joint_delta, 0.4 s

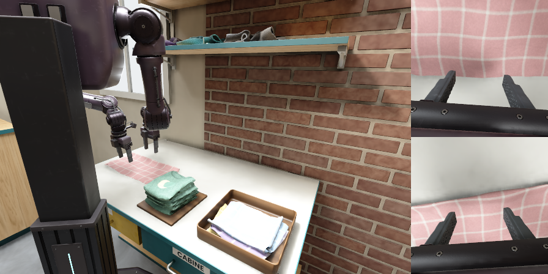R joints 5 3 -6 81 -36 -85 -92, 453 -158 87, -1 0 -100, -71 -71 0, 76. L joints 46 12 -91 83 -61 -43 103, 344 -44 88, 9 -9 -99, -71 -71 0, 76. Torso joints 943. Base. Camera -668 -325 530, 94 -12 -32, -12 -99 1

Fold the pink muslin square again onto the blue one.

R504501500494492503491500 L494492502495505492510500 B500500500
